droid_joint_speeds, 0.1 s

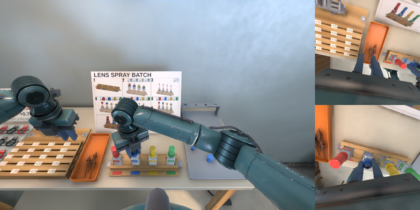R joints 58 -3 -72 83 55 -103 49, 400 88 889, 0 -1 -100, 47 -88 1, 24. L joints 47 63 -44 117 72 -99 -135, 417 308 962, 11 0 -99, 2 -100 0, 20. Torso joints 424. Base. Head 0 40. Camera 114 0 1362, 76 0 -64, 0 -100 0

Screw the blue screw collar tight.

[-0.01, 0.01, 0.03, -0.02, 0.01, 0.01, 1.95, 0.85, 0.00, 0.00, 0.00, 0.00, 0.00, 0.00, 0.00, 0.82, 0.001, 0.000, 0.000, 0.00, 0.00, 0.00]
